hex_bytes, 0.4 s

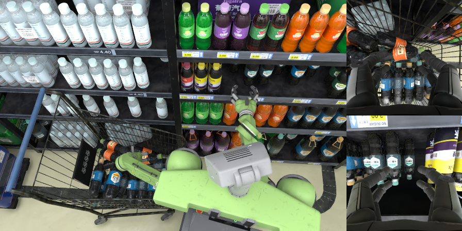R 275 1242 782, 8 26 96, -100 0 8, 59, tips 18 -38 147, 18 37 147, -18 37 147, -18 -37 147. L -287 1677 620, 16 87 46, 99 -14 -7, 69, tips 18 43 147, 18 -43 146, -18 -43 147, -18 43 146. Base. Camera 2432, -5 88 47, 100 5 0

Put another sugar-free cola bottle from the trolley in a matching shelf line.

80080080080080080087F80080080080080080080080080080080080061F7A99DC8B046C81CB1D80079E7FA8008737F48008747F480078E7F4800800800
